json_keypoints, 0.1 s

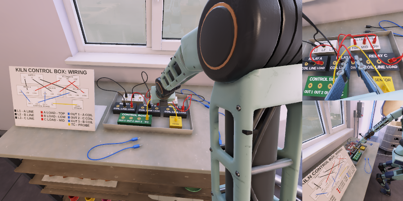R 600 155 91, 59 12 -80, 20 -98 0, 15. Base. Camera 5 142 589, 77 6 -63, 8 -100 0
{"arm": {"points": [528.9, 140.2, 186.3, 596.3, 171.7, 90.6, 603.4, 137.4, 90.7]}, "base": [0.0, 0.0, 0.000]}

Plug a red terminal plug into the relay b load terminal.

{"arm": {"points": [528.0, 140.7, 182.1, 596.9, 164.8, 86.2, 600.9, 145.2, 86.3]}, "base": [0.0, 0.2, 0.000]}
